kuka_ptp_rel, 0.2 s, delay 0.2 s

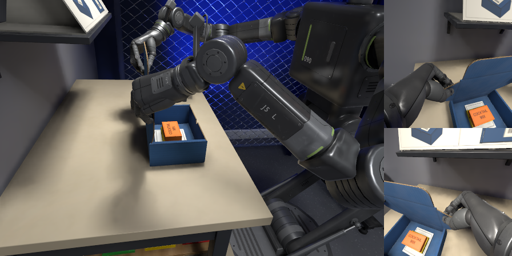R joints 68 44 -54 92 75 -55 50, 594 -129 998, -2 65 -76, 100 4 0, 0, tips 15 38 124, 19 51 125, 4 51 125, -13 49 122, -28 49 109. L joints 55 37 -33 98 59 -69 56, 587 138 996, 5 -64 -76, -100 -9 1, 0, tips 16 -37 124, 23 -50 126, 5 -50 125, -13 -49 122, -28 -49 109. Torso joints 268. Base. Camera 601 644 1234, -20 -84 -50, -98 18 8

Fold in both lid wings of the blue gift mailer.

R: PTP_REL {A1 -0.84, A2 1.09, A3 -0.55, A4 5.83, A5 -10.12, A6 -1.52, A7 14.00}
L: PTP_REL {A1 -1.33, A2 0.06, A3 -0.26, A4 4.57, A5 -7.07, A6 -2.44, A7 9.74}
